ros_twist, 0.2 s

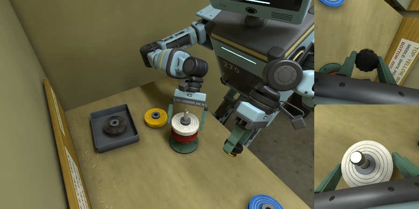R 502 66 110, 50 38 -78, 59 -80 -1, 110. L 531 278 228, 54 3 -84, 84 -1 54, 44. Camera 864 425 675, -41 -61 -68, -81 58 -3

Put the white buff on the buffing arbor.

right_twist: {linear: {x: 0.000, y: -0.001, z: 0.032}, angular: {x: 0.00, y: 0.00, z: 0.00}}
right_gripper: {position: 0.110}
left_twist: {linear: {x: 0.000, y: 0.000, z: 0.000}, angular: {x: 0.00, y: 0.00, z: 0.00}}
left_gripper: {position: 0.034}
